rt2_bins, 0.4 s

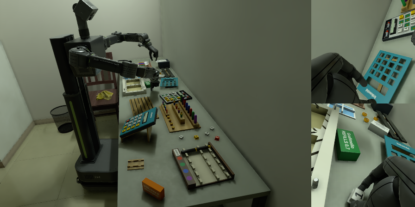R 459 130 24, -25 6 -97, 27 96 -1, 8, tips 13 24 105, 13 52 106, 6 37 58, -8 34 52, -18 33 47. L 473 322 210, 0 -1 -100, -91 42 0, 13, tips 12 -21 104, 13 -57 106, 6 -36 62, -8 -34 55, -18 -32 50. Base. Camera 624 -1341 640, -9 89 -45, 100 7 -7

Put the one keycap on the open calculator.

0 136 121 143 129 131 70 255 128 128 128 128 128 128 128 128 127 128 129 127 128 129 127 128 128 128 128 128 128 213 128 128 128 128 128 128 128 128 128 128 128 128 128 128 128 128 128 128
